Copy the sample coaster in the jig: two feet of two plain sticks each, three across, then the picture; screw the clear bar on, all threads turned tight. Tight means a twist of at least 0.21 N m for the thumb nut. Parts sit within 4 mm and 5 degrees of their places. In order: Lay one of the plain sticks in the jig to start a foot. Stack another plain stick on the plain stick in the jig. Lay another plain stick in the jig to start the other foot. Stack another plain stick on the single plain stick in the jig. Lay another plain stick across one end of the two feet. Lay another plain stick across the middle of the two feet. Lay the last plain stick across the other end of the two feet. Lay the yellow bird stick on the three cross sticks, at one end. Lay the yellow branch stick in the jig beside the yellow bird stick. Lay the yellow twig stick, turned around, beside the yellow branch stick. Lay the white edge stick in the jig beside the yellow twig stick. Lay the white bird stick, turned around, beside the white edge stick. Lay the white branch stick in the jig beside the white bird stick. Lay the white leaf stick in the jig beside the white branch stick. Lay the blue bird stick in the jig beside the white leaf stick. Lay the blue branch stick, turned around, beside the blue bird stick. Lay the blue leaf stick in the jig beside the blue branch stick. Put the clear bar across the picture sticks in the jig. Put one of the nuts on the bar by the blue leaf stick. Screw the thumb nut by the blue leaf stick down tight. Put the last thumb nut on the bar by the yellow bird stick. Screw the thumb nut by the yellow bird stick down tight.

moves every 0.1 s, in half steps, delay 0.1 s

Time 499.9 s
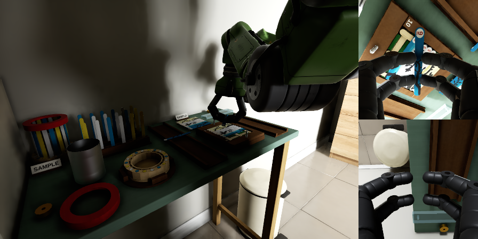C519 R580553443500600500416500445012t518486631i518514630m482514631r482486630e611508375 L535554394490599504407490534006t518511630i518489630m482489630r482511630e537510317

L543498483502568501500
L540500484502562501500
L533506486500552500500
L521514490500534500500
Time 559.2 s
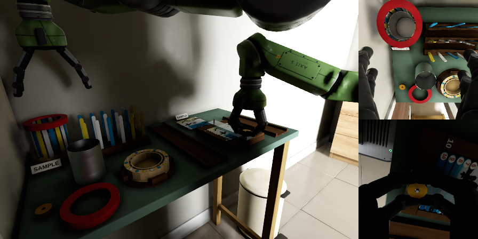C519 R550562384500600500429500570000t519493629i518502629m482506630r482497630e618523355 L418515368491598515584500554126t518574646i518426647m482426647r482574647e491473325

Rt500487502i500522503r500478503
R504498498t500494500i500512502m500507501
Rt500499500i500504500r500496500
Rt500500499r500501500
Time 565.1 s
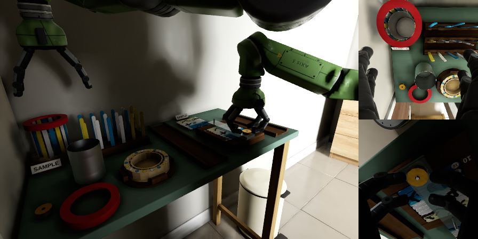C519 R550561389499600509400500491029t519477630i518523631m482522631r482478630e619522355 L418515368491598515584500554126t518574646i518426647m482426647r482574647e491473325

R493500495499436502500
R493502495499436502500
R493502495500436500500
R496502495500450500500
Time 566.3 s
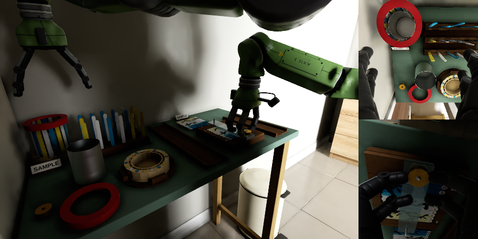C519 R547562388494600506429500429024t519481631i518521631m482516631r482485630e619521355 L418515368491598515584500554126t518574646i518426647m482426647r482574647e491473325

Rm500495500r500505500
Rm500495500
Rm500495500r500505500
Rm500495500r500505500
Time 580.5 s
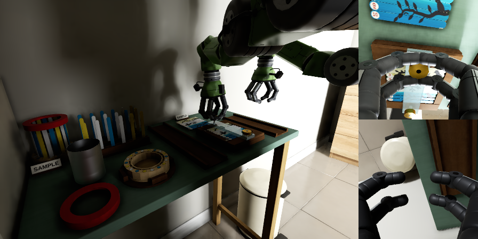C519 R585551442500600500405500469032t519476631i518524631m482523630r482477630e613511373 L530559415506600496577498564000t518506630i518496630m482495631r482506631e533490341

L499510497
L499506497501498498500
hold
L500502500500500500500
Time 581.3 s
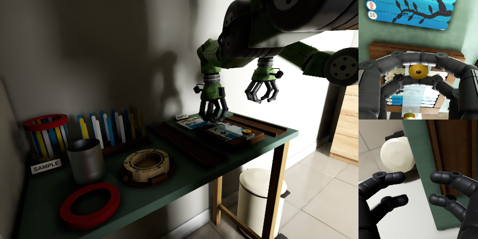C519 R585551441500600501405500469032t519476631i518524631m482523630r482477630e613511373 L530561415507600496576498564000t518506630i518496630m482495631r482506631e533491341

L500502500500622500500
Re500498500 L500500500500626500500e504520508
L500500500500626500500
L501502498500626500500
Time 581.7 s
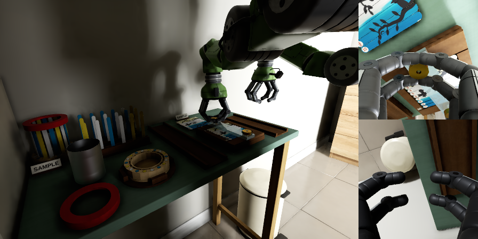C519 R585551441500600501405500469032t519476631i518524631m482523630r482477630e613511373 L530561415503600493600498505000t518506630i518496630m482495631r482506631e534493343

L501502498500626500500
L501500498500626500500
L503500499500626500500
L501502498500626500500
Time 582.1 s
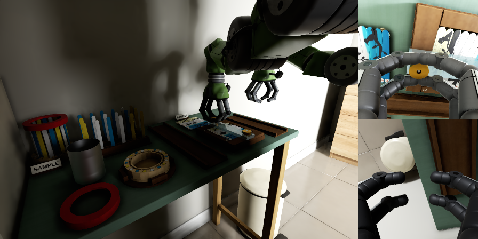C519 R585551441500600500405500469032t519476631i518524631m482523630r482477630e613511373 L530561415495600494558498418000t518506630i518496630m482495631r482506631e535497342

L501500498500626500500
L501500498500626500500
L501502498500626500500
L502500497500624500500
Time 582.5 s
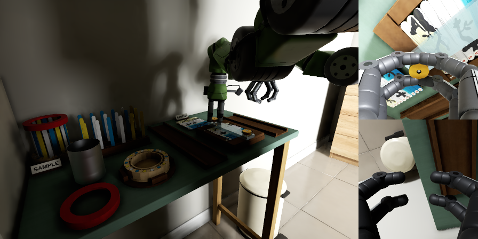C519 R585551441500600500405500469032t519476631i518524631m482523630r482477630e613511373 L530561415492600500472498404000t518506630i518496630m482495631r482506631e536502338

L502500497500624500500r500490494
L499500497499624502500
L499500497499626502500
L499500497500626500500
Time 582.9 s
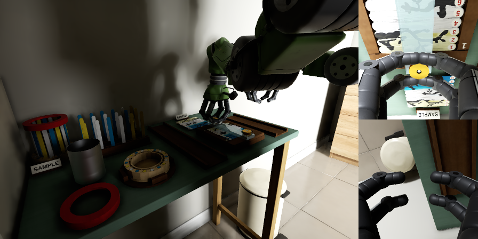C519 R585551441500600500405500469032t519476631i518524631m482523630r482477630e613511373 L530561415495600506408498460000t518506630i518496630m482495631r482506631e535506335

L499500497500624500500
L499500497500624500500
L499500497500624500500
L499500497500626500500
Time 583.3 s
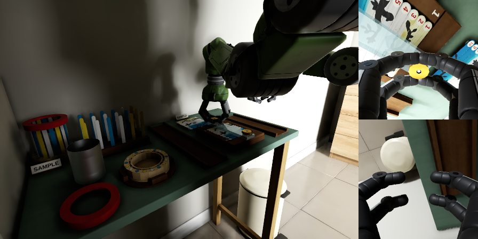C519 R585551441500600500405500469032t519476631i518524631m482523630r482477630e613511373 L530561415500600508407497536000t518506630i518496630m482495631r482506631e534508334

L499500497500626500500
L498500499500624500500
L498500499500624500500t500499498i500502497m500504496r500495496
L498500499500616500500t500506501i500493500m500495499r500504499
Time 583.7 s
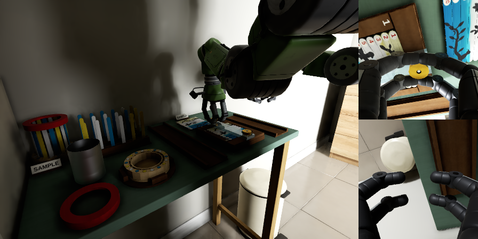C519 R585551441500600500405500469032t519476631i518524631m482523630r482477630e613511373 L530562415507600504481498598000t518506630i518496630m482495631r482506631e533509337

L498500499501576498500t500511501i500488501m500489500r500510500
Lt500512502i500486502m500487501r500511501
L499498497502506501500i500488502m500488501r500511501
Lt500502500i500495500m500493500r500505500
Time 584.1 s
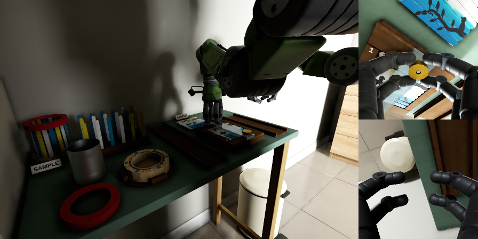C519 R585551442500600500405500469032t519476631i518524631m482523630r482477630e613511373 L530562415508600499535498594012t518515631i518487630m482487630r482513631e533509339

Li500499500m500499500r500501500
hold
Li500501500
L501500498500472500500i500501500
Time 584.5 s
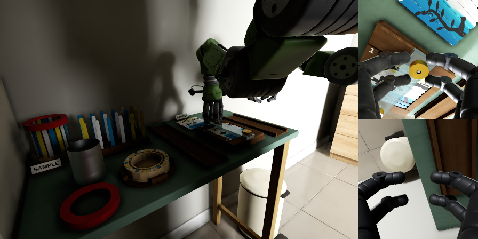C519 R585551441500600500405500469032t519476631i518524631m482523630r482477630e613511373 L530562415508600500536497593019t518517631i518482631m482482631r482517631e533509339

L501498498500426500500
L502498497499390502500
L501498496499378502500
L502500497499376502500
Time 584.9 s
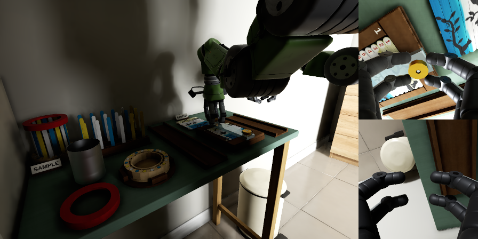C519 R585551441500600500405500469032t519476631i518524631m482523630r482477630e613511373 L530562415506600503481498598018t518517631i518483631m482483631r482517631e533508337

L501500498499376502500
L500498500499376502500
L500498500498376499500
L501498498498376499500
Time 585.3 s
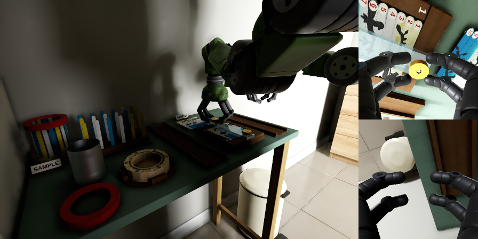C519 R585551441500600500405500469032t519476631i518524631m482523630r482477630e613511373 L530562415501600506418498557018t518517631i518483631m482483631r482517631e534507335

L501500498498374499500
L500498500497374501500
L498498499498376499500
L500498500500376500500
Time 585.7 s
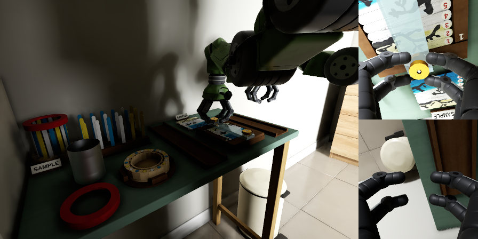C519 R585551441500600500405500469032t519476631i518524631m482523630r482477630e613511373 L530562416497600503408498461018t518517631i518483631m482483631r482517631e535503336

L499500497498376499500
L499498497499376497500
L498496499501376498500
L499498497501376498500
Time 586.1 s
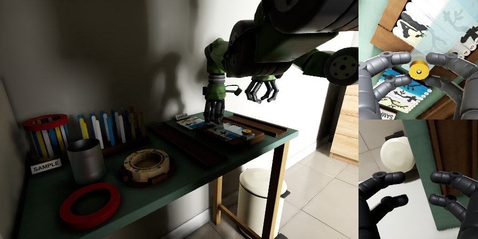C519 R585551442500600500405500469032t519476631i518524631m482523630r482477630e613511373 L530562415497600500472499404018t518517631i518483631m482483631r482517631e535499338

L499498497501376498500
L499500497501376498500
L499498497501374498500
L499498497500374500500
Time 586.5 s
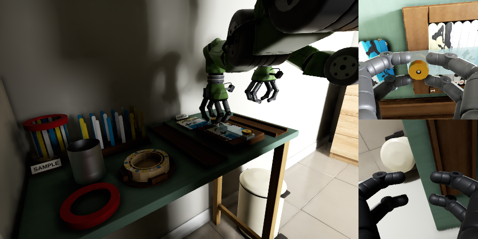C519 R585551441500600500405500469032t519476631i518524631m482523630r482477630e613511373 L530562415499600498556499417018t518517631i518483631m482483631r482517631e535494339

L499498497502376501500
L501498498502376501500
L499498497502376501500
L499498497502376501500t500495500i500505500m500505500r500495500
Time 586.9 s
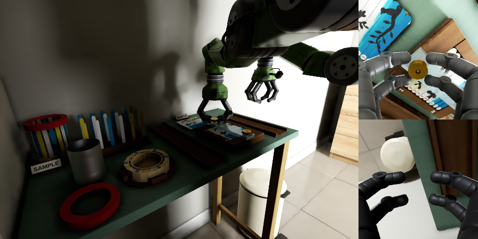C519 R585551441500600500405500469032t519476631i518524631m482523630r482477630e613511373 L530561415500600499600500492018t518517631i518483631m482483631r482517631e534490339

L499498497502376501500
L501498498502402501500i500505500m500505500r500495500
L501498498502450501500t500497500i500505500m500505500r500494500
L501498498500486500500t500497500i500505500m500505500r500495500
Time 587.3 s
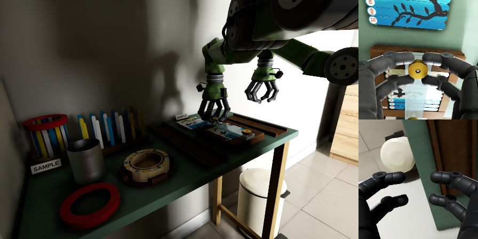C519 R585551441500600500405500469032t519476631i518524631m482523630r482477630e613511373 L530561415500600500578500563009t519512631i518488631m482487631r482512631e534487339

Lt500497500i500505500m500505500r500494500
Lt500496500i500505500m500505500r500494500e499542494
Lt500496500i500505500m500500499
Lt500496500m500499499r500496499
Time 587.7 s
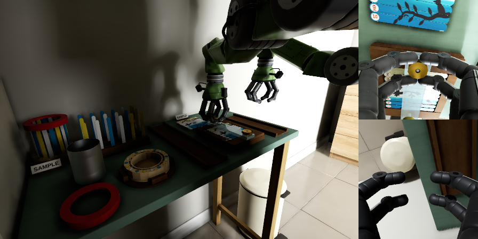C519 R585551441500600500405500469032t519476631i518524631m482523630r482477630e613511373 L530561415500600500576500565000t519508631i518492631m482492631r482507632e534487339

L499500497500526500500t500498498i500505497m500506497r500494496
L499500497500574500500t500493494i500514490m500516491r500486490
L499500497502610501500t500489491i500520485m500521487r500480485
L501498498503622499500t500489492m500519487
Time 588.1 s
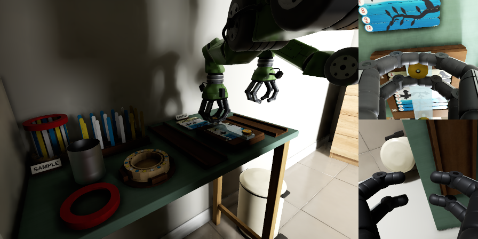C519 R585551442500600500405500469032t519476631i518524631m482523630r482477630e613511373 L530562415500600499593500536000t519505629i518496630m482494630r482504630e534487339

L501496498501624498500t500488491i500520485m500521485r500479484
L501498498500626500500t500486490i500522483m500523483r500477482
L501498498500626500500t500485489i500523481m500524481r500476480
L501498498500624500500i500523481
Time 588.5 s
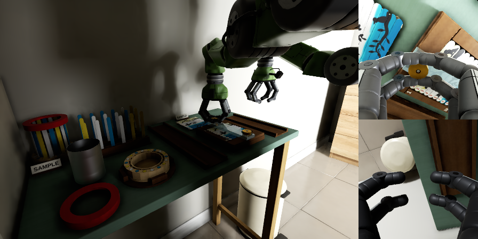C519 R585551441500600500405500469032t519476631i518524631m482523630r482477630e613511373 L530561415500600500587500450000t519505630i518496630m482495630r482504630e534490338

L501498498500624500500t500487490i500522483m500522483r500478483e500520500
L501498498500624500500t500488491i500520485m500521485r500480485
L501498498500624500500m500520485
L501498498500626500500t500489492i500518486m500519486r500481486
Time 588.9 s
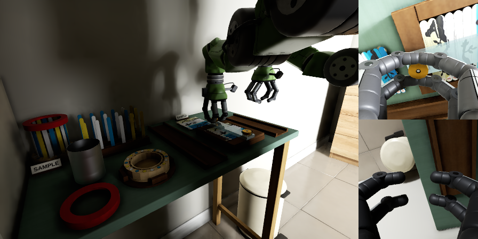C519 R585551441500600501405500469032t519476631i518524631m482523630r482477630e613512373 L530561415500600500527500404000t519504630i518496630m482495631r482504631e534494338

L501500498501626498500t500490492i500517487m500518487r500482487
L501500498501624498500
L499500497500624500500t500489492
L499500497500624500500
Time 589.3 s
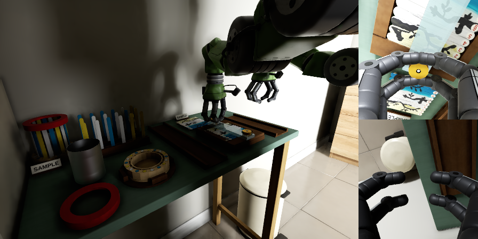C519 R585551441500600501405500469032t519476631i518524631m482523630r482477630e613512373 L530561415500600501434501425000t519504630i518496631m482496631r482504631e534497338

L501500498500624500500
L501500498500624500500t500490492
L501500498500626500500
L501500498500626500500
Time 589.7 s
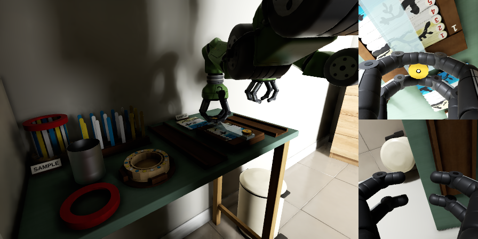C519 R585551441500600500405500469032t519476631i518524631m482523630r482477630e613512373 L530561415500600500400500504000t519504630i518496631m482496631r482504631e534500338

L498498499502624501500t500489492
L500500500502624501500
L501500498500624500500
L501500498500624500500t500490493i500517488m500517488r500483488
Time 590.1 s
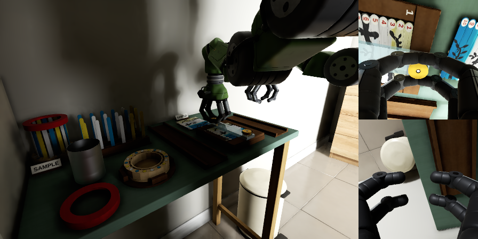C519 R585551441500600501405500469032t519476631i518524631m482523630r482477630e613512373 L530562415500600500432500573000t519504630i518496631m482495631r482504631e534503338

L500500500500626500500t500492493i500514489m500515489r500485489
L501500498500626500500t500500497i500504495m500504495r500496495
L501498498500598500500t500510501i500491499m500492499r500508499
L500498500500550500500t500513502i500487500m500488500r500513500
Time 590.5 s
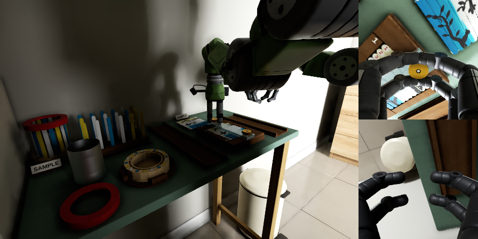C519 R585551441500600501405500469032t519476631i518524631m482523630r482477630e613512373 L530562415500600500514500599000t519505630i518496630m482496631r482504631e534506338

Li500487501m500488501
Lt500506500i500489501m500490501r500509501
Li500496500m500495500r500503500
Lt500500499i500499500m500499500
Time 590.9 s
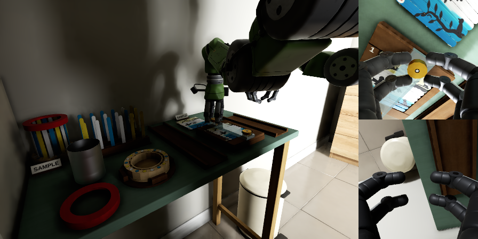C519 R585551441500600500405500469032t519476631i518524631m482523630r482477630e613512373 L530561415500600500535500594019t519517631i518482630m482483630r482517631e534506339

L499500497i500501500
L498500496
hold
L498500496
hold
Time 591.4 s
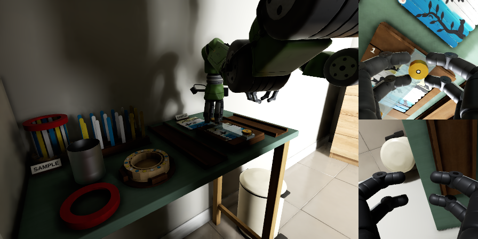C519 R585551442500600500405500469032t519476631i518524631m482523630r482477630e613512373 L530562415500600500535500594019t519517630i518482630m482483630r482517630e534506338

hold
L501498498500452500500
L501498498500402500500
L501498498500378500500
L499498497500376500500
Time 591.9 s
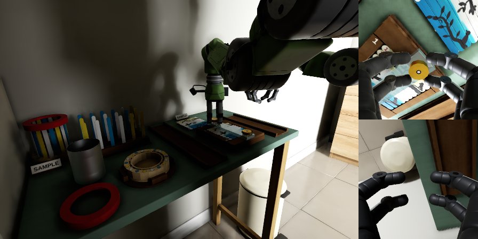C519 R585551441500600500405500469032t519476631i518524631m482523630r482477630e613512373 L530562415500600500503500600019t519517630i518482630m482483630r482517630e534505338

L499500497500376500500
L499500497500376500500
L501498498500376500500
L501498498500376500500
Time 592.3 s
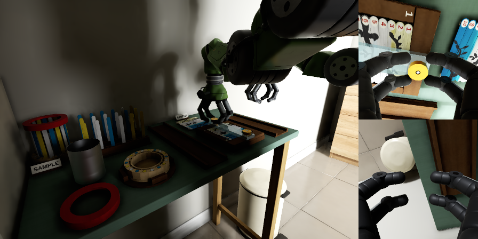C519 R585551441500600500405500469032t519476631i518524631m482523630r482477630e613512373 L530562415500600500424500566019t519517630i518482630m482483630r482517630e534502338

L501498498500376500500
L501498498500374500500
L499498497500376500500
L498498499500376500500
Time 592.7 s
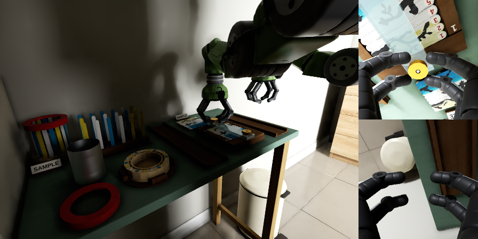C519 R585551441500600500405500469032t519476631i518524631m482523630r482477630e613512373 L530562415500600500402500483019t519517630i518482630m482483630r482517630e534499338

L498498499500376500500
L499498497500376500500
L499500497500376500500
L501500498500376500500
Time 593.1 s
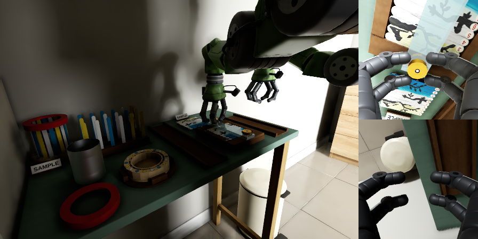C519 R585551441500600500405500469032t519476631i518524631m482523630r482477630e613512373 L530562415500600500451500413019t519517630i518482630m482483630r482517630e534495338

L501500498500374500500
L499498497500376500500
L499498497500376500500
L499498497500376500500
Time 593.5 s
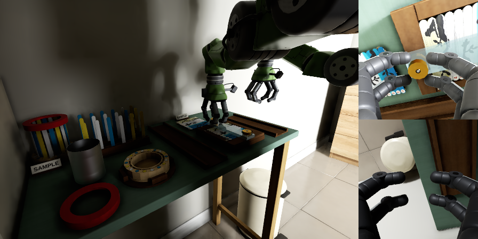C519 R585551441500600500405500469032t519476631i518524631m482523630r482477630e613512373 L530562415500600500537500407019t519517630i518482630m482483630r482517630e534491338

L501498498500376500500
L499498497500376500500
L501498498500374500500
L499500497500376500500t500498500i500502500m500502500r500497500
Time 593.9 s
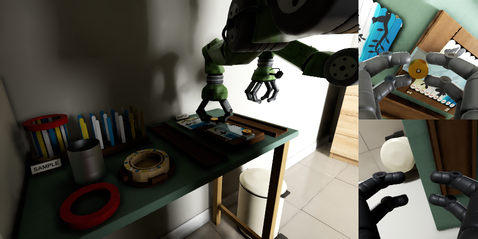C519 R585551441500600500405500469032t519476631i518524631m482523630r482477630e613512373 L530562415500600500595500470019t519517630i518482630m482483630r482517630e534487339

L501498498502376501500t500495500i500505500m500504500r500495500
L499498497500384500500m500504500
L501498498500424500500t500496500i500505500m500505500r500495500
Lt500497500i500505500m500505500r500495500
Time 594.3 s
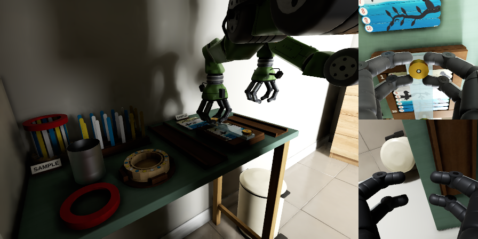C519 R585551441500600500405500469032t519476631i518524631m482523630r482477630e613512373 L530562415500600500584500554012t519513630i518486630m482486630r482514631e534484339

Lt500497500i500505500r500495500
L499500497500500500500t500497500i500505500m500505500r500495500
Lt500497500i500505500m500505500r500495500
Lt500496500i500505500r500495500
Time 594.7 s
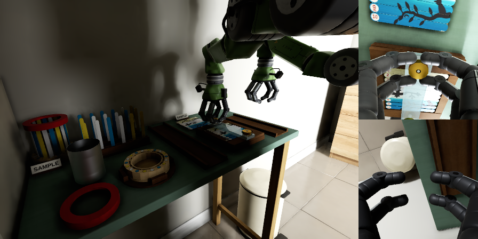C519 R585551441500600500405500469032t519476631i518524631m482523630r482477630e613512373 L530562415500600500576500565003t519510631i518491631m482491630r482509631e534483339

L499498497500508500500t500498498i500504497m500503498r500495497
L499498497500550500500t500493494i500513491m500512491r500487490
L501500498500594500500t499487489i500520483m500520483r500479482
L501498498500620500500t499485489i500523482m500523482r500476481
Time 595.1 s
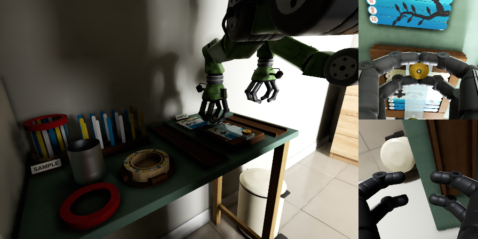C519 R585551442500600500405500469032t519476631i518524631m482523630r482477630e613512373 L530562415500600500584500554000t519507630i518494629m482494629r482506630e534483339

L501496498503624499500i500521484
L499496497503624499500r500477483
L499496497500624500500t501486490i500522483m500523483r500477482
L499498497500626500500m500523482
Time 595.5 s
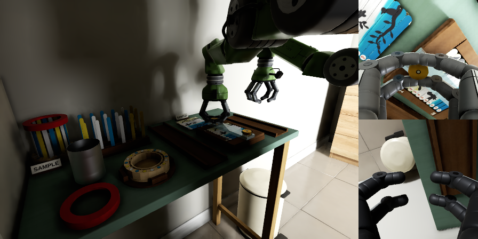C519 R585551442500600500405500469032t519476631i518524631m482523630r482477630e613512373 L530562415500600500596500471000t518505629i518497629m482495629r482504630e534487339

L499498497500626500500t500485489m500524482r500476481
L499498497500624500500i500522481m500524481
L499500497500624500500t500485488i500523481
L499500497501624498500t500487490i500521484m500522483r500478483
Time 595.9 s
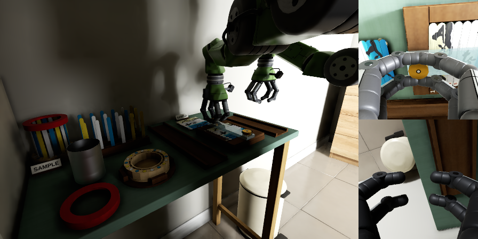C519 R585551442500600500405500469032t519476631i518524631m482523630r482477630e613512373 L530562415500600500548500412000t519504630i518497630m482495630r482504630e534489339

L498500496501626498500i500520485m500521484r500479484
L498500496500626500500t500488491i500519486m500520485r500480485
L498500496500624500500t500489492i500517487m500518487r500482487
L499500497500624500500i500516488m500517488r500483488
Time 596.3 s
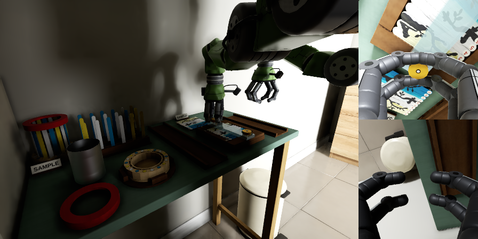C519 R585551441500600500405500469032t519476631i518524631m482523630r482477630e613512373 L530562415500600500452500413000t519504630i518497630m482496630r482504631e534493338

L499500497500624500500
L499500497500624500500t500490492
L499500497500624500500
L498500496500626500500
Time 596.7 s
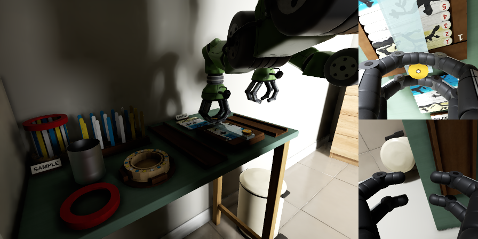C519 R585551441500600500405500469032t519476631i518524631m482523630r482477630e613512373 L530562415500600500402500482000t519504630i518497630m482496631r482504631e534496338

L498500496500626500500
L499500497500624500500
L499500497500624500500
L499500497501624498500
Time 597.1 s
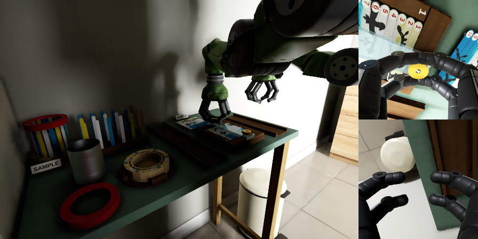C519 R585551442500600500405500469032t519476631i518524631m482523630r482477630e613512373 L530562415500600500417500556000t519504630i518497630m482496631r482504631e534499338

L498500499501626498500
L498500499500626500500t500495495i500509492m500510492r500490492
L499500497502616501500t500505499i500497497m500498497r500503497
L499500497502574501500t500512502i500487500m500489500r500511500
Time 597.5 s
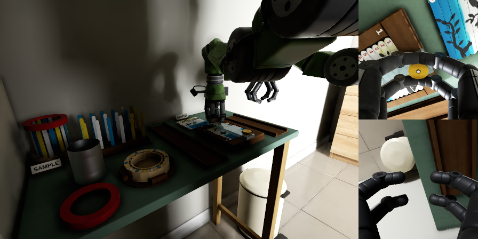C519 R585551441500600501405500469032t519476631i518524631m482523630r482477630e613512373 L530562415500600500503500600000t519504630i518497630m482496631r482504631e534502338

L498498499500530500500t500512501i500486501m500487501r500512501
L498498499500506500500t500510501i500487502m500488502r500511501
Lt500504500i500494501r500506501
Lt500501500i500498500m500498500r500502500
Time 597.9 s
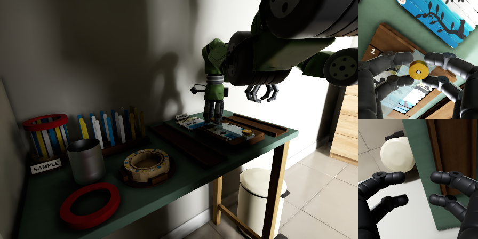C519 R585551442500600500405500469032t519476631i518524631m482523630r482477630e613512373 L530562415500600500536500593016t519516631i518484630m482485630r482515631e534503338

hold
Li500501500
L501498498
hold
hold
L501498498
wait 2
L499498497500450500500
